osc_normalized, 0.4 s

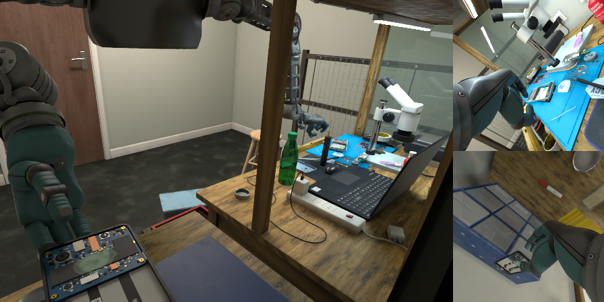R 693 -283 344, 97 25 -2, 0 -6 -100, 33, tips 15 23 124, 21 71 125, 4 70 125, -12 71 122. L 66 794 86, -13 49 -86, -30 -85 -44, 10, tips 18 -29 107, 18 -65 108, 7 -43 74, -10 -41 66. Base. Camera 937 -266 516, -79 48 -39, 51 86 4

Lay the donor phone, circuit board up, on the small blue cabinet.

[-0.019, 0.000, 0.129, 0.081, 0.007, -0.050, 0.31, 0.000, 0.000, 0.000, 0.000, 0.000, 0.000, 0.000, 0.000, 0.000, 0.000, 0.000, 0.000, 0.000, 0.000, 0.000, 0.000, 0.000, 0.000, 0.80, 0.000, 0.000, 0.000, 0.000, 0.000, 0.000, 0.000, 0.000, 0.000, 0.000, 0.000, 0.000, 0.000, 0.000, 0.000]
